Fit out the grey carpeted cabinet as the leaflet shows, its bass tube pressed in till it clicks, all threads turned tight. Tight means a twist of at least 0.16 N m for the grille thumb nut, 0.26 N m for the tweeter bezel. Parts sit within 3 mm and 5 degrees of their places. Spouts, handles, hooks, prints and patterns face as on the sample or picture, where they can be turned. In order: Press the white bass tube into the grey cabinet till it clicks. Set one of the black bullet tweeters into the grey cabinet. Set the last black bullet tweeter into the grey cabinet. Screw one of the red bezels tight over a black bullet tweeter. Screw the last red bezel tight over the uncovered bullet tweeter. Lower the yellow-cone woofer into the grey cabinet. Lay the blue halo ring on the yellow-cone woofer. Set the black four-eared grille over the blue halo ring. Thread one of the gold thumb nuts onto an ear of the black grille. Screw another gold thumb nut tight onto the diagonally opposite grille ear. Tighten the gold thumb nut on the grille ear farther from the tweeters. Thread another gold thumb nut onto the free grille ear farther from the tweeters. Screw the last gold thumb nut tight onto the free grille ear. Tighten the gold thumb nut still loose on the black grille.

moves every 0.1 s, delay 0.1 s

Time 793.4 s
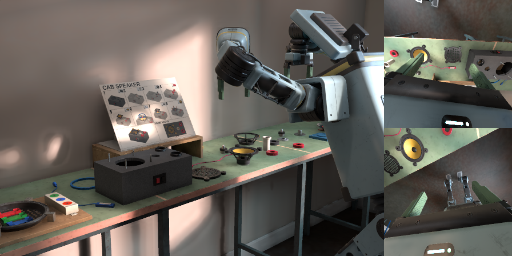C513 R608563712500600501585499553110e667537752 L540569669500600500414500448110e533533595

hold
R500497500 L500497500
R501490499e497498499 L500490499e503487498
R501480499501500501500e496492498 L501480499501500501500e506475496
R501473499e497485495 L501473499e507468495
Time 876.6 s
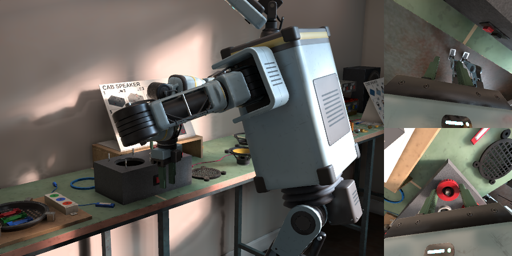C513 R468618673499600500600501500052e534562715 L480630602500600500552500585041e465563527

R499500500500555498500
R499500500500554498500e500508496
R499500500499554498500
R499500500499555499500
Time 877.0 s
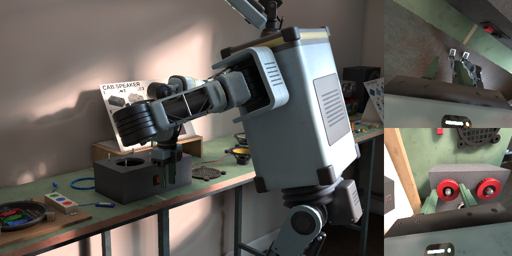C513 R468618673500600501569501428052e534565714 L480630601500600500552500585041e465563527

R499500500499555499500
R499500500499554499500
R499500500499554499500
R499500501500555499500
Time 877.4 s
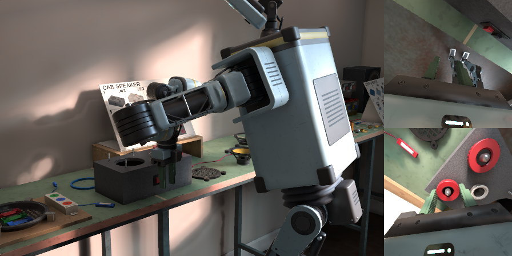C513 R468618673500600500497500400052e535568713 L480630601500600500552500585041e465563527

R499501501500555499500
R499501501500554500500
R499501501501554500500
R499501502501554499500e502511495
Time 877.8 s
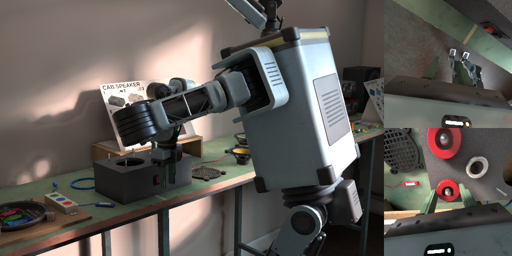C513 R468618673500600499426500433052e535571712 L480630601500600500552500585041e465563527

R499501502501555499500
R500501502501555498500
R500501502501555498500
R500501502501554498500
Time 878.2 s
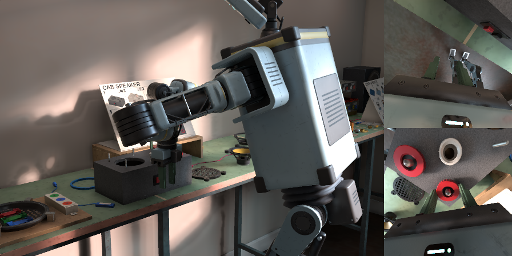C513 R468618673499600499400499508052e536575710 L480630601500600500552500585041e465563527

R500501502501550497500
R500501502500533498500
hold
hold
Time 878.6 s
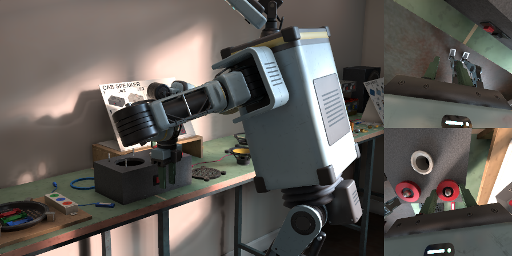C513 R468618673499600500421499561052e536577708 L480630601500600500552500585041e465563527

hold
R500500500500500500500
hold
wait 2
R500501501499491499510
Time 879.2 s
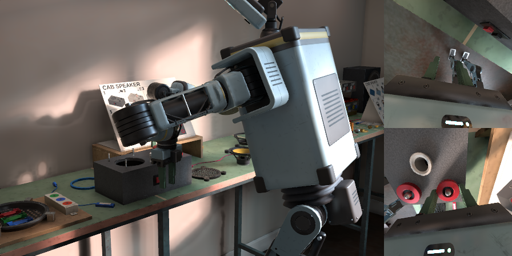C513 R468618673499600500421499562052e536578708 L480630602500600500552500585041e465563527

R501501502499481499509
R501501502499466499500
R500500500500454500500
R500500499500448500500
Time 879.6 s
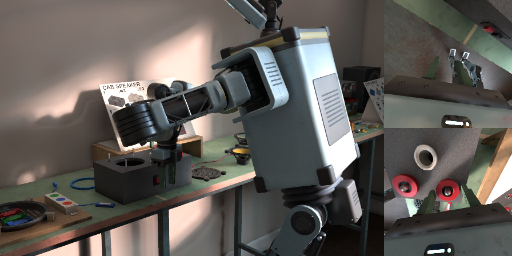C513 R468619674500600500404501529061e536575710 L480630602500600500552500585041e465563527

R500499499499446500500
R500500500499446500500
R499500500499447501500
R500500500499447501500
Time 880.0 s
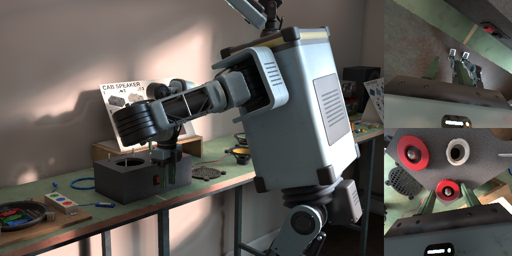C513 R468619673501600500412501452061e535571712 L480630602500600500552500585041e465563527

R500499500499447501500
R500500500500446501500
R500500500500446501500
R500500500499447501500
